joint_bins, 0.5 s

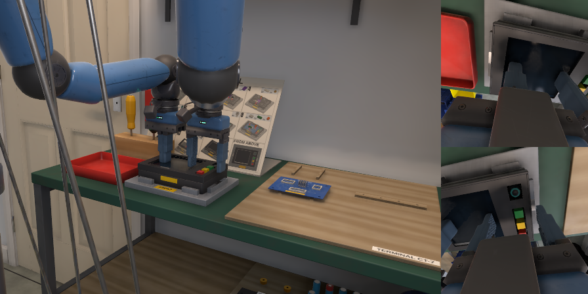R joints -28 23 70 0 -93 28, 516 16 73, 0 0 -100, 0 -100 0, 71. L joints -10 14 83 0 -96 10, 515 139 69, 0 0 -100, 0 -100 0, 0. Torso joints 823. Base. Camera -306 -431 357, 87 43 -25, 46 -89 4

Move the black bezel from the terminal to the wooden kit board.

128 128 126 128 130 128 84 128 128 125 128 130 128 0 128 128 128 128
